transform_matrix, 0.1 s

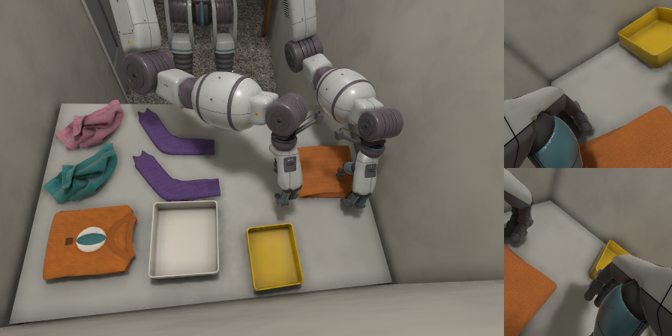R 659 186 75, -14 -2 -99, 99 6 -14, 62, tips 22 17 153, 30 99 155, 6 99 154. L 685 403 44, -14 -1 -99, -99 -5 14, 64, tips 21 -16 154, 30 -100 155, 6 -100 155. Base. Camera 933 -42 822, -40 18 -90, 14 98 13
right matrix: -0.060 0.988 -0.140 0.659 0.998 0.057 -0.020 0.186 -0.012 -0.141 -0.990 0.075; gripper: 0.062; thumb: 0.022 0.017 0.153; index: 0.030 0.099 0.155; middle: 0.006 0.099 0.154
left matrix: 0.055 -0.989 -0.139 0.685 -0.998 -0.055 -0.005 0.403 -0.002 0.139 -0.990 0.044; gripper: 0.064; thumb: 0.021 -0.016 0.154; index: 0.030 -0.100 0.155; middle: 0.006 -0.100 0.155
base: 0.000 0.000 0.000

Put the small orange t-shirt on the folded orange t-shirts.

right thumb: 0.022 0.016 0.153; index: 0.030 0.100 0.155; middle: 0.006 0.098 0.154
left matrix: 0.055 -0.989 -0.137 0.685 -0.999 -0.054 -0.005 0.403 -0.003 0.137 -0.991 0.042; gripper: 0.065; thumb: 0.021 -0.015 0.154; middle: 0.006 -0.100 0.154
